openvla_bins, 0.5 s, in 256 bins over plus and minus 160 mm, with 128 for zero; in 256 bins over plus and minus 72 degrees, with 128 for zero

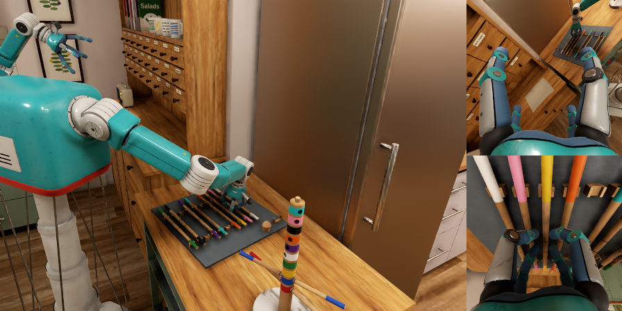R -6 213 1345, -19 79 58, -97 -24 1, 27, tips 0 -20 123, 20 0 123, 0 20 123, -20 0 123. L -621 -407 1301, 82 47 33, 22 27 -94, 126, tips 0 73 123, 73 0 123, 0 -73 123, -73 0 123. Base. Camera 1628, 2 -91 -41

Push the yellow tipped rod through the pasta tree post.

127 147 134 127 128 127 55 128 128 128 128 128 128 128 128 128 128 128 128 128 128 128 128 128 128 255 128 128 128 128 128 128 128 128 128 128 128 128 128 128 128
